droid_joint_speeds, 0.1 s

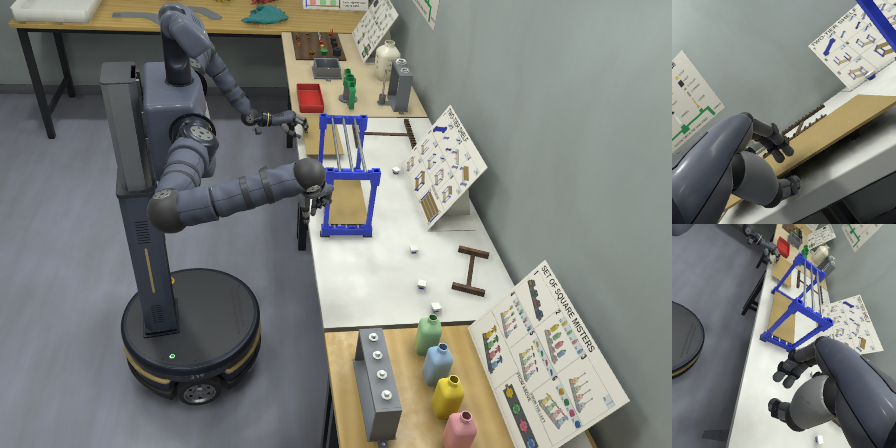R joints 65 107 -49 102 134 -88 -62, 329 -470 338, 0 0 -100, 42 91 0, 19, tips 15 30 124, 24 64 125, 6 64 126, -10 40 66, -21 39 60. L joints 62 77 -119 94 100 49 -15, 517 440 30, 70 -9 -71, -70 9 -71, 24, tips 15 -28 125, 23 -67 125, 7 -66 125, -10 -40 66, -22 -39 60. Torso joints 652. Base. Camera 51 -1542 1222, 24 73 -63, 96 -25 8

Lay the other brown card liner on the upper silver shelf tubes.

[0.00, 0.00, 0.01, 0.00, 0.00, 0.00, 0.01, 0.79, 0.000, 0.000, 0.000, 0.000, 0.000, 0.000, 0.000, 0.000, 0.000, 0.000, 0.000, 0.000, 0.000, 0.000, 0.000, 0.00, -0.16, 0.07, -0.18, 0.06, -0.07, 0.03, 0.75, 0.000, 0.000, 0.000, 0.000, 0.000, 0.000, 0.000, 0.000, 0.000, 0.000, 0.000, 0.000, 0.000, 0.000, 0.000, 0.000, 0.000, 0.000, 0.00]
